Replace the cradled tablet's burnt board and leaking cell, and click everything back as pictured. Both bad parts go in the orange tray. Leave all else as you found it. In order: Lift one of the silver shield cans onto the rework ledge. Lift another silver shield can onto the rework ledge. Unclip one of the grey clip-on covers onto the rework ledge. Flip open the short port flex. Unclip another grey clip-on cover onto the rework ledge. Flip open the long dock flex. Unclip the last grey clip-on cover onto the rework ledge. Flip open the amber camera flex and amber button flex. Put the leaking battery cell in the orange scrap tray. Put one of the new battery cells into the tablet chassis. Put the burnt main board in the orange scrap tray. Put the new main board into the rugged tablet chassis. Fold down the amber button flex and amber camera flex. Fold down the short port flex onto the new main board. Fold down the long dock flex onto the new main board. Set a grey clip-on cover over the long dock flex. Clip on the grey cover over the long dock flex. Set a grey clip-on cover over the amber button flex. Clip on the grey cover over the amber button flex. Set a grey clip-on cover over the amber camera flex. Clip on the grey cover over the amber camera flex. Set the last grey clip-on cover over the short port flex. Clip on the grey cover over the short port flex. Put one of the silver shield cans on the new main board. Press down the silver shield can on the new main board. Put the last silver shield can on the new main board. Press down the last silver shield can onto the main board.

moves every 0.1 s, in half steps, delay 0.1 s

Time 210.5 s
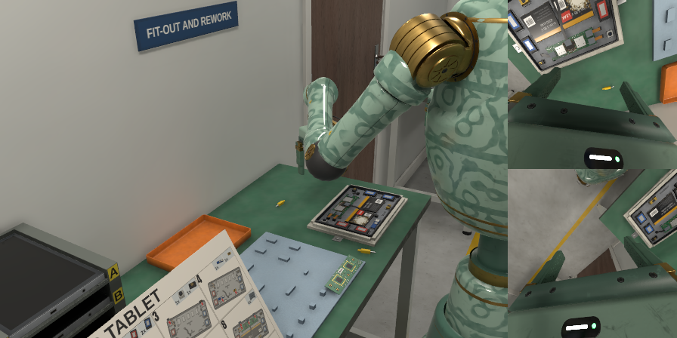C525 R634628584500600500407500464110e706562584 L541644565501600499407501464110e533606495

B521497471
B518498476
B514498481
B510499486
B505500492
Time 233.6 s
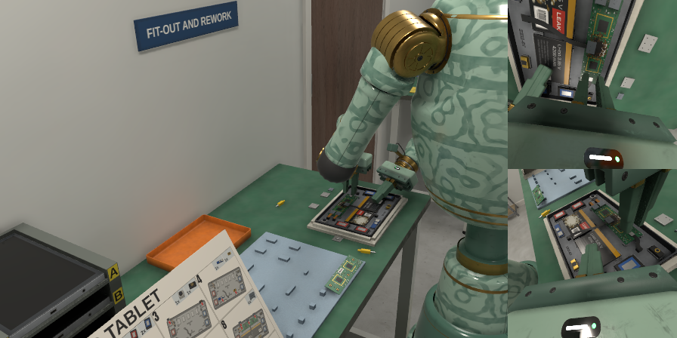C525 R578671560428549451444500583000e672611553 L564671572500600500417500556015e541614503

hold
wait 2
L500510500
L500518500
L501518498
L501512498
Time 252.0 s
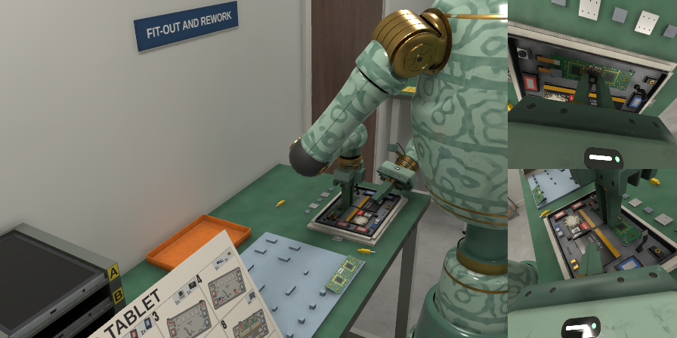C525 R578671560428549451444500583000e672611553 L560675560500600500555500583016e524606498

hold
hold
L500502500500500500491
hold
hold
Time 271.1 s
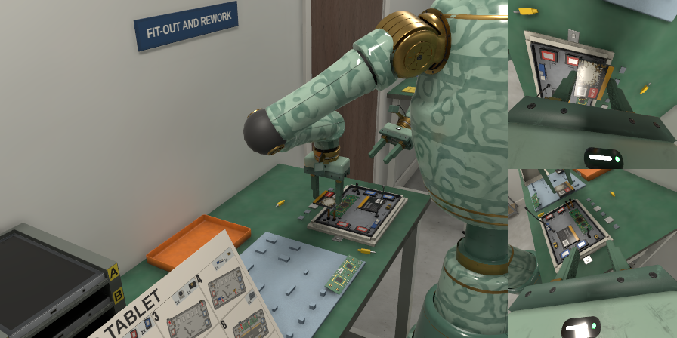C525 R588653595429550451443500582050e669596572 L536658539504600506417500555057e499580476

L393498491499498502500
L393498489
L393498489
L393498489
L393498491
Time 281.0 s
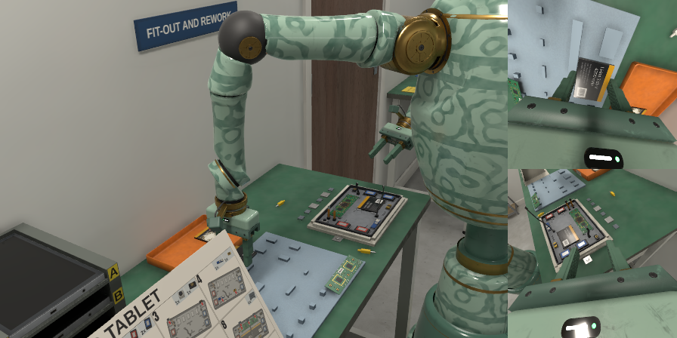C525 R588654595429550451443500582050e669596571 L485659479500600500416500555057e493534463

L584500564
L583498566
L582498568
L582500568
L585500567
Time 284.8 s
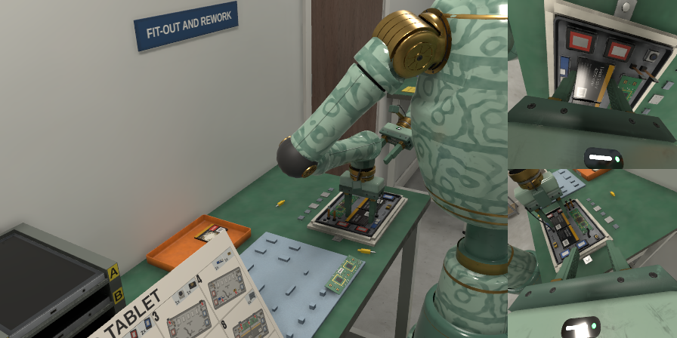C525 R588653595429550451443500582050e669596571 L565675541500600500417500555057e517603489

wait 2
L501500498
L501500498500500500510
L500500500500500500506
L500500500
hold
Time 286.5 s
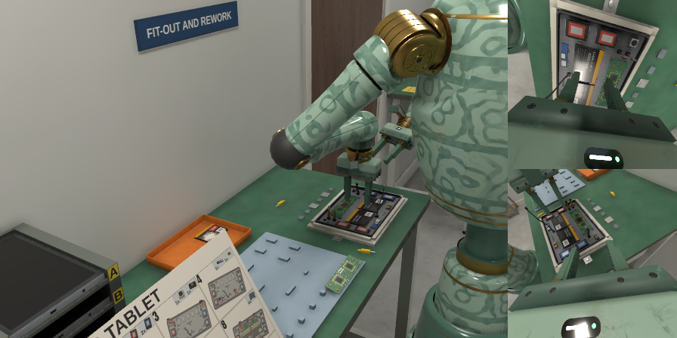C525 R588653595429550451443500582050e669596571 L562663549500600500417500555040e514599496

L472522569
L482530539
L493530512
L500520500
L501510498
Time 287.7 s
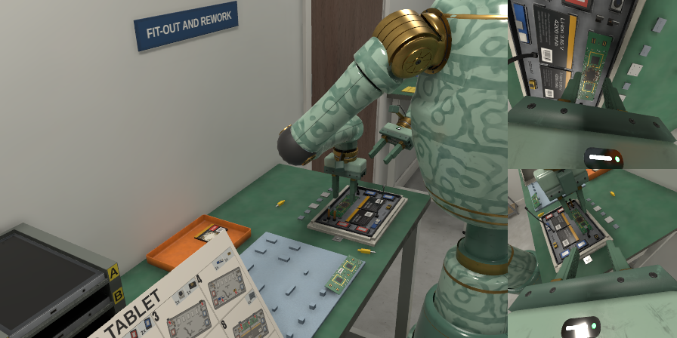C525 R588653595429550451443500582050e669596571 L557670561500600500417500555040e518601501

L505520496500498500500
L501514498
L500510500
L499506502
L499506502
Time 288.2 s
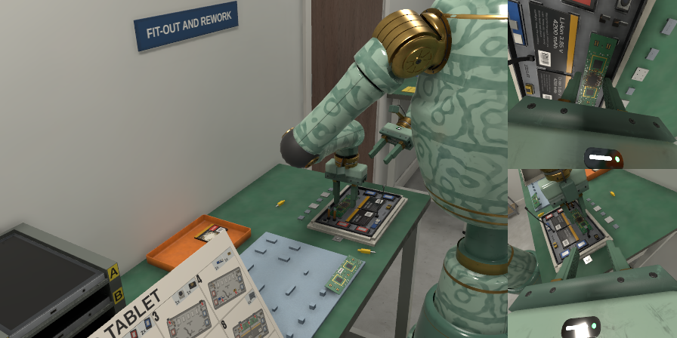C525 R588653595429550451443500582050e669596571 L558674560500600500416500555040e520602501

L500506500
hold
hold
L500500500500500500490
hold
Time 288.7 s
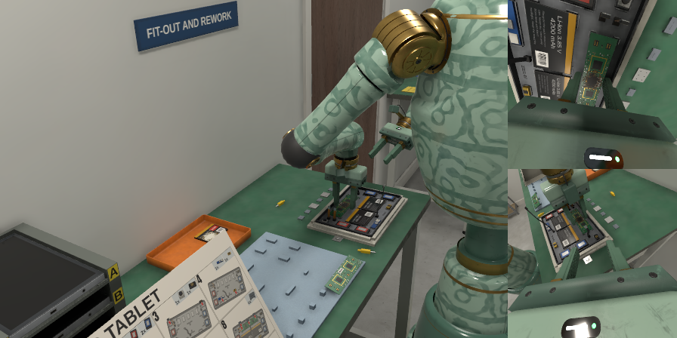C525 R588654595429550451443500582050e669596571 L558675561500600500416500555040e520602501

hold
hold
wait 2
L500478497
L498454499
L492428497
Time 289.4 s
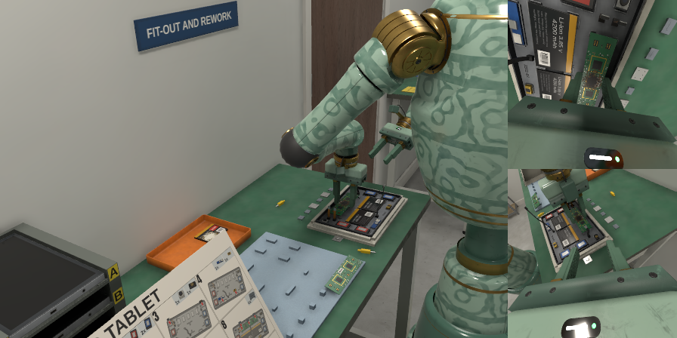C525 R588654595429550451443500582050e669596571 L558671560500600500416500555037e518601501

L483416489
L453438472
L424472454
L410492446
L407498447
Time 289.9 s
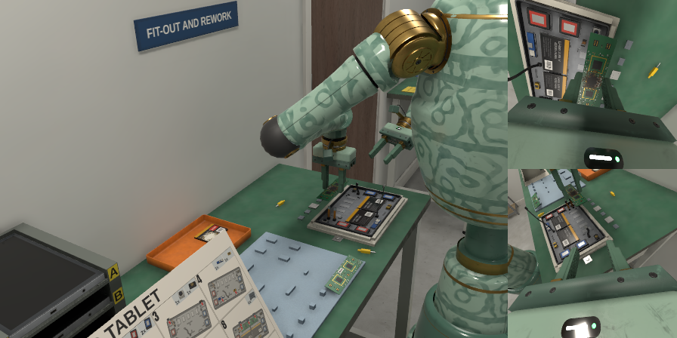C525 R588653595429550451443500582050e669596571 L543658552500600500416500555037e506590491

L407498447
L409498445
L409498445499500502500
L409500445
L407500447
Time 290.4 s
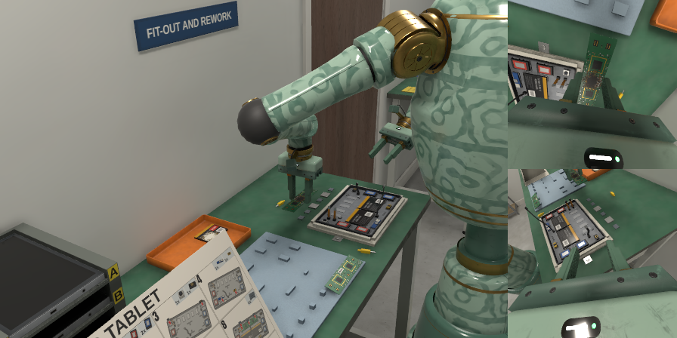C525 R588653595429550451443500582050e669596571 L518658538500600500416500555037e496574476

L409500448
L409498448
L409498445
L409498445
L410498446500502500500
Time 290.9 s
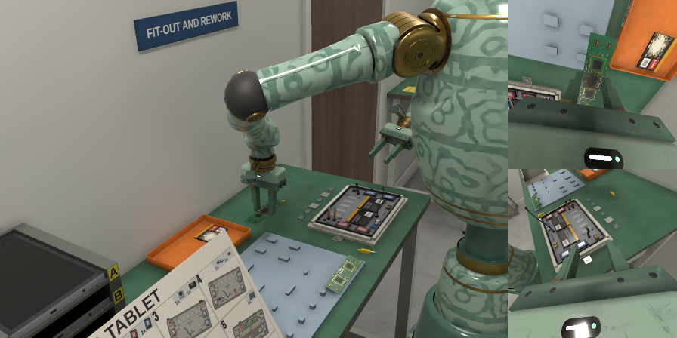C525 R588653595429550451443500582050e669596571 L493658525500600500416500554037e493559467

L410498446
L409498445
L409500445
L410502446
L415512450
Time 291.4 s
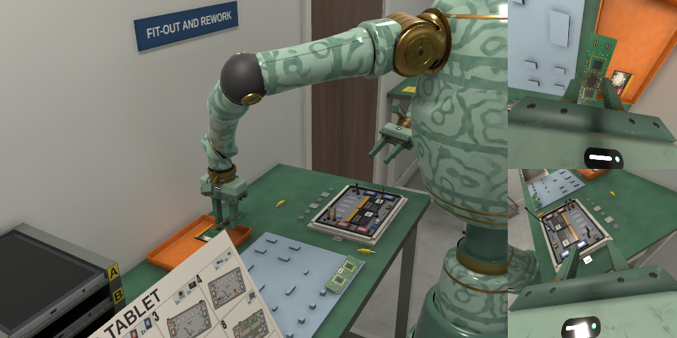C525 R588653595429550451443500582050e669596571 L469659511500600500416500555037e492552465

L426524456
L455534473499500502500
L483536489
L498526499
L503512500
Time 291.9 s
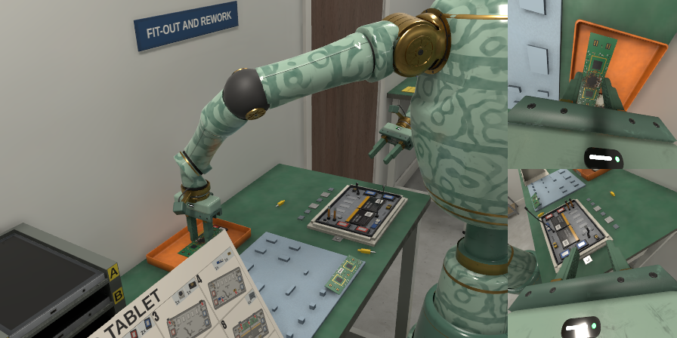C525 R588654595429550451443500582050e669596571 L458666505500600500416500555037e493561466

hold
hold
hold
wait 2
L500522500
L498544499
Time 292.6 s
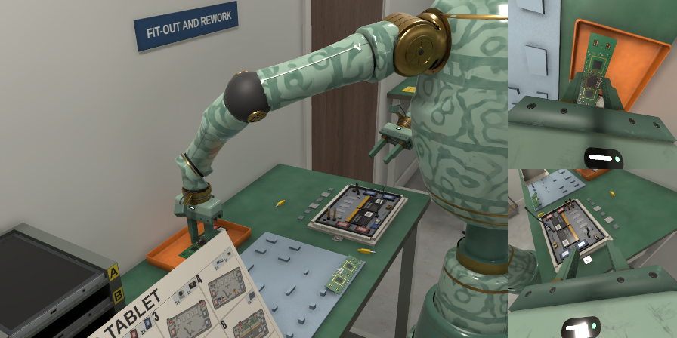C525 R588653595429550451443500582050e669596571 L458668505500600500417500555037e494563467

L500552500
L500542500
L500528500
L500514500
L500506500
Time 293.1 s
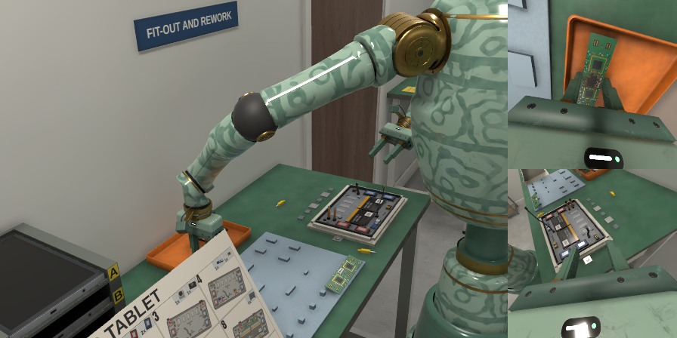C525 R588653595429550451443500582050e669596571 L458678505500600500417500555037e496573470

L500504500500498500510
L500504500500498500508
hold
hold
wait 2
L500484500
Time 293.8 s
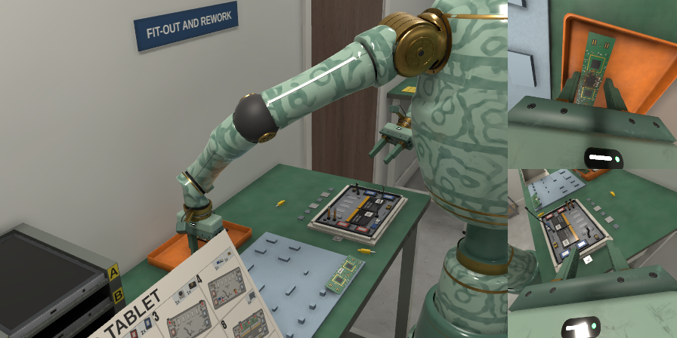C525 R588653595429550451443500582050e669596571 L458678505500600500416500554045e496573470

L501460498
L505430496
L518418496500502500507
L550440488
L581474476501500498500
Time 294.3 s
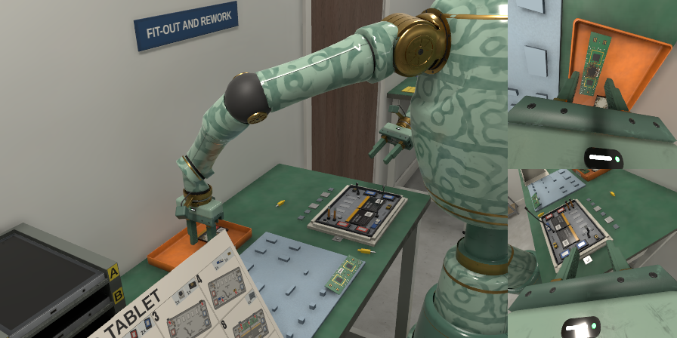C525 R588653595429550451443500582050e669596571 L460664504499600500416499555052e492554465

L597492471
L602498472
L603500471
L603500471
L602500472
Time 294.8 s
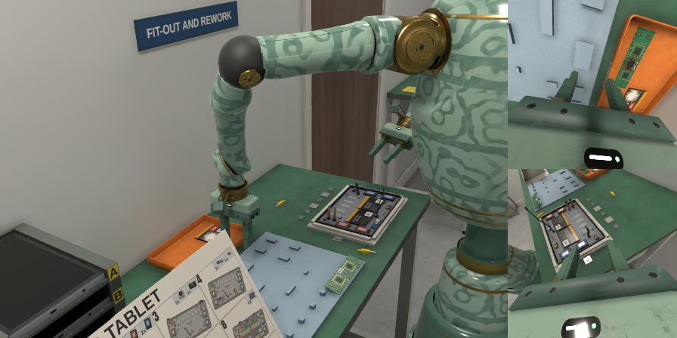C525 R588653595429550451443500582050e669596571 L486662496499600500416499555052e492542464

L602500472
L600500471500498500500
L600500471
L599500473501498498500
L599500473
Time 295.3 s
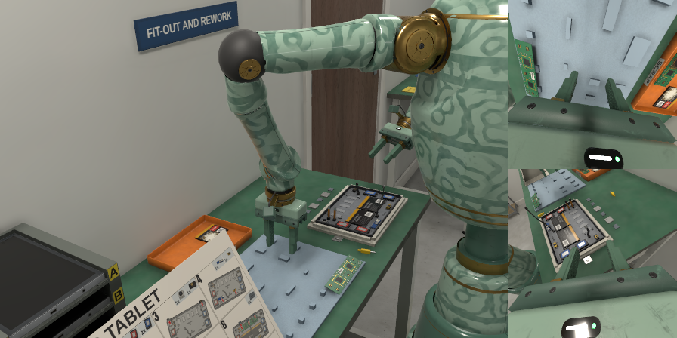C525 R588653595429550451443500582050e669596571 L513662488499600500416499554052e492543462

L599500473
L597500471
L597506471
L589512475
L558524484
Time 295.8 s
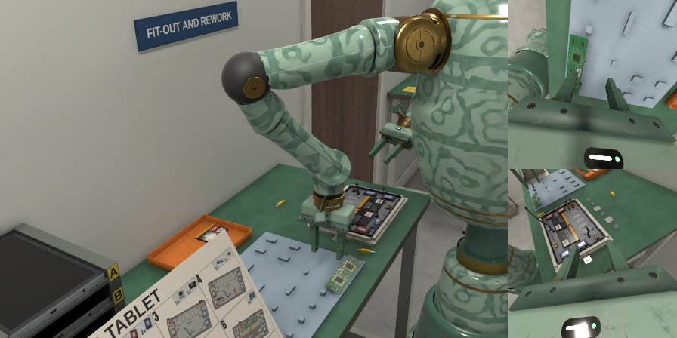C525 R588653595429550451443500582050e669596571 L539663481500600500416500554052e494557460

L525530494
L505522496
L501510498
hold
hold
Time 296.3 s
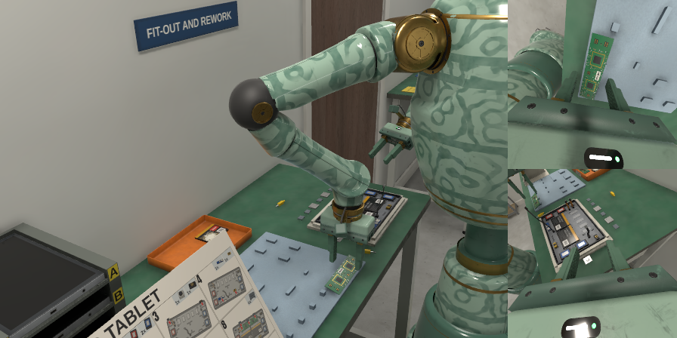C525 R588653595429550451443500582050e669596571 L544668479500600500416500554052e496563459

L500500500
hold
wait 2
L502502501502500504493
L502506504506500509500
L507510508509500514500
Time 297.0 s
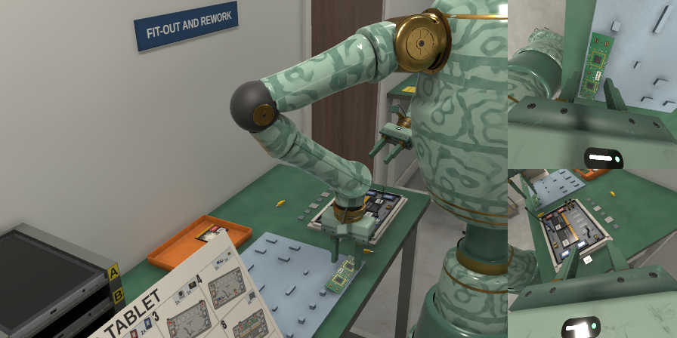C525 R588654595429550451443500582050e669596571 L544669480497600502416496554045e496565458

L507512510513500520500
L507514510514500521500
L506514512513500520500
L503518510507500513500
L501520506505500506500
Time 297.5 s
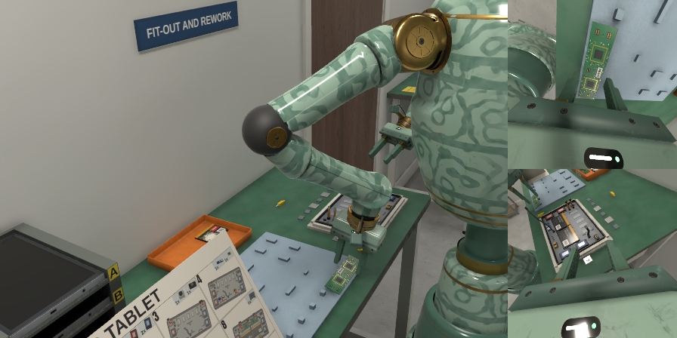C525 R588653595429550451443500582050e669596571 L545673482481597512418478553045e502576455

L499516504
L499508502500500500500
L500502500
hold
L501500498500500500494
L500500500e497500508
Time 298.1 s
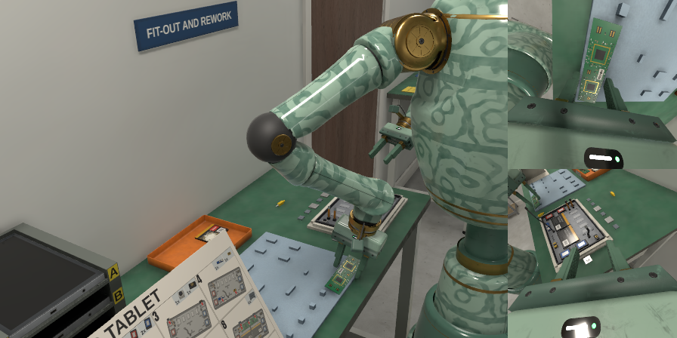C525 R588653595429550451443500582050e669596571 L545675483480597513418476552045e503578455

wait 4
L500502500500500500497
hold
hold
hold
L498502499500500500493
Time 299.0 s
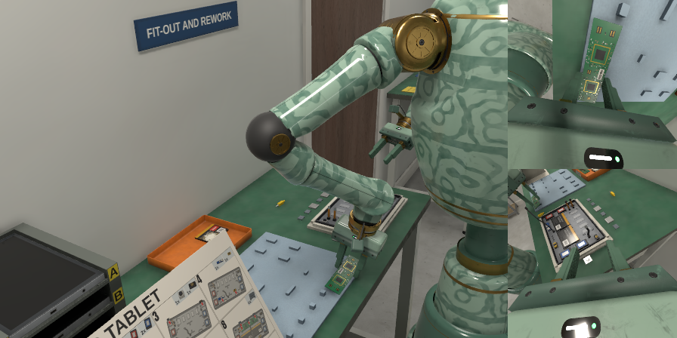C525 R588653595429550451443500582050e669596571 L545675483481597513418477552038e502578456

hold
hold
hold
L498480503
L497458510
L491448538494500491500
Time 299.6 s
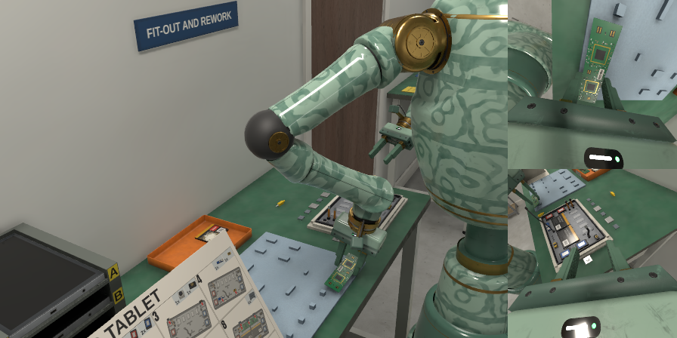C525 R588653595429550451443500582050e669596571 L545673483481597513418477552037e502577456

L483452568488502483500
L486458587486502479500
L493464595487502480500
L503474601493500487500
L515484605
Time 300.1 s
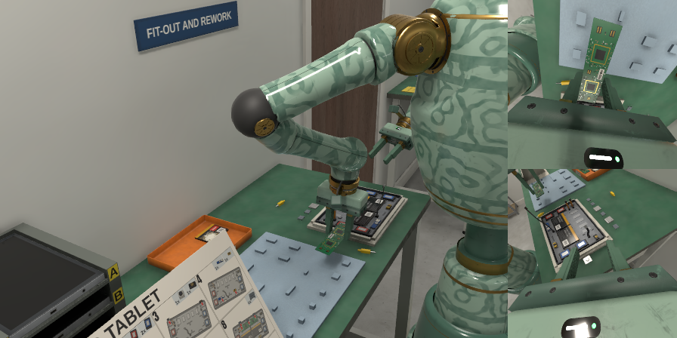C525 R588654595429550451443500582050e669596571 L543661506496600503417495555037e496570465

L525492605500500497500
L530496606498500499500
L531498604498500499500
L531498604
L531498604500500497500
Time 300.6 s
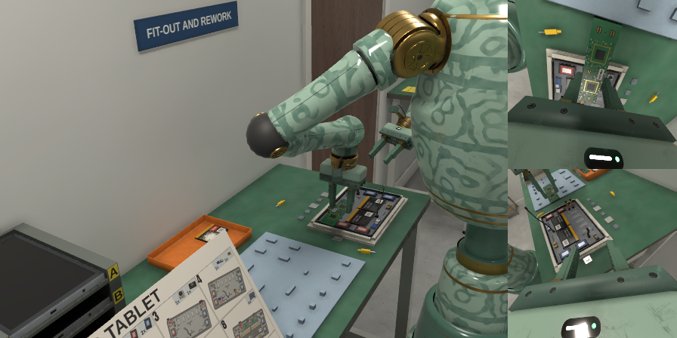C525 R588654595429550451443500582050e669596571 L551660535498600501417497555037e504588482

L532498603
L529496603
L529502600500500500500
L523528578500500497500
L515556552
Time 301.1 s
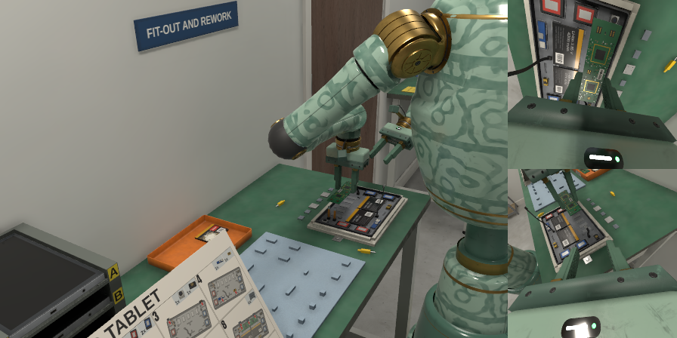C525 R588654595429550451443500582050e669596571 L559662561500600499417500555037e516598503

L507558523
L502544504
L500524497
L500510497
hold
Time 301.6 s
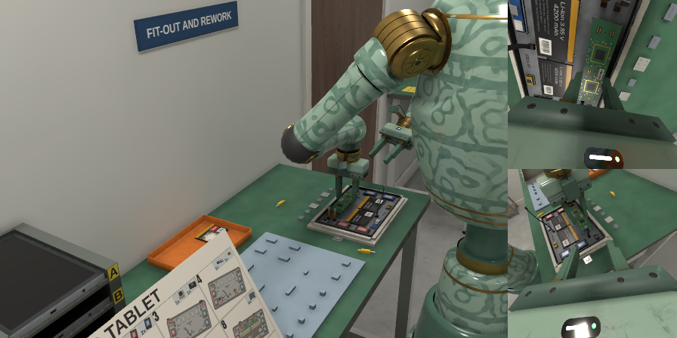C525 R588653595429550451443500582050e669596571 L560672564500600500417500555037e520601505

hold
hold
hold
L500500500
hold
L500500500
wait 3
L498504499500498500500
L498508499
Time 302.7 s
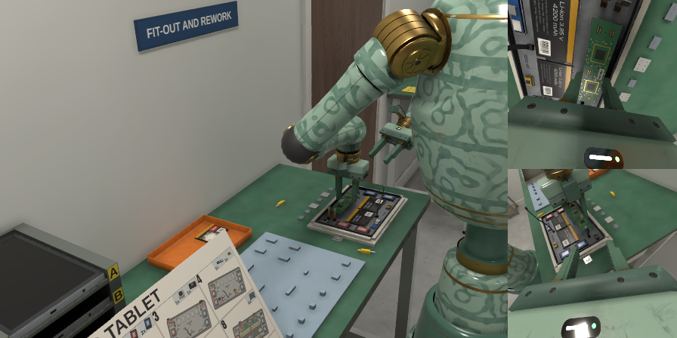C525 R588653595429550451443500582050e669596571 L560673564500600500416500555037e521601505

L500508500
L503508500
L501508498
L500506500
L500506500
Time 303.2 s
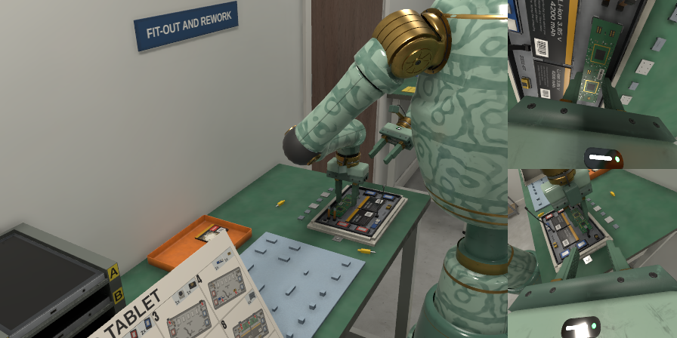C525 R588653595429550451443500582050e669596571 L560675564500600500416500555037e521602505

hold
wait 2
L501502498
L501502498499500502510
L501502498499500502503
L500500497
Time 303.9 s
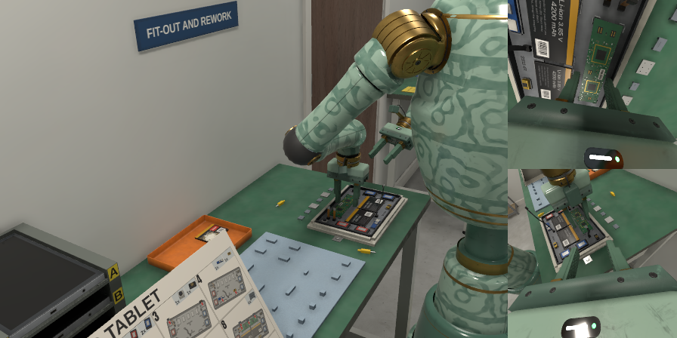C525 R588653595429550451443500582050e669596571 L560675564500600500416500555041e522602505

L494496491
L489492481
L482486474
L480480470
L485470476
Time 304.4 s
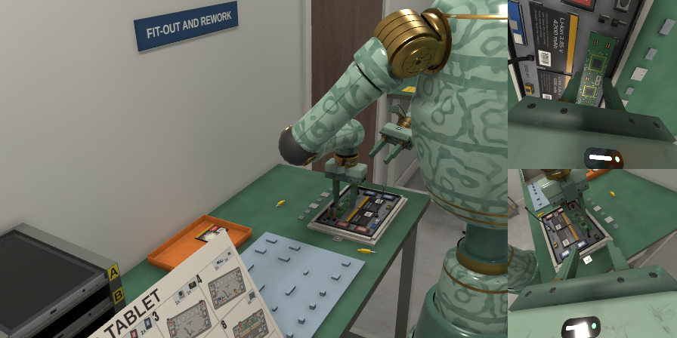C525 R588653595429550451443500582050e669596571 L557673560500600500416500555040e519601502

L491460483
L483448472
L471444455500502500469
L460462437
L453486426
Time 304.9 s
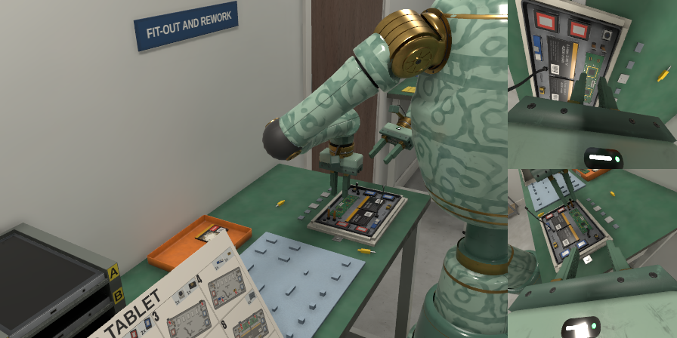C525 R588653595429550451443500582050e669596571 L550661549500600501417499555008e507592492

L453500426
L459508436
L476526462
L494540491
L513534520
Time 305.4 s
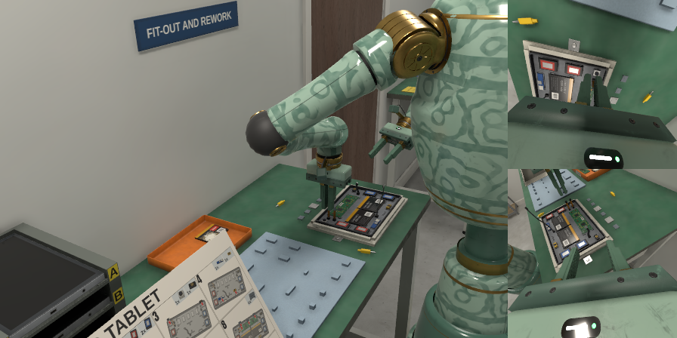C525 R588653595429550451443500582050e669596571 L542665536500600500417500555008e502586481

L523520535
L527514541
L525516539
L523522533
L518522526
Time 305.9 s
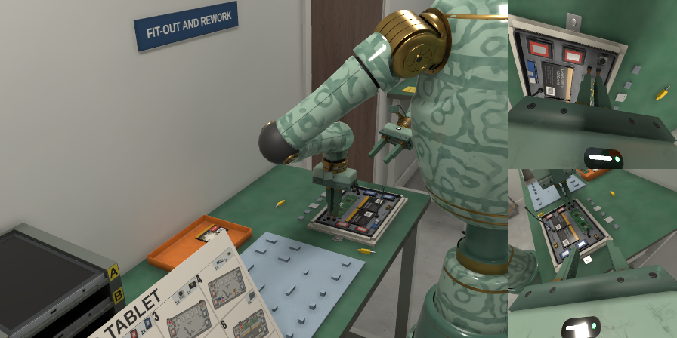C525 R588654595429550451443500582050e669596571 L548671546500600500417500555008e509595489

L509520514
L504514505
L503510500
L501508498
L501510498
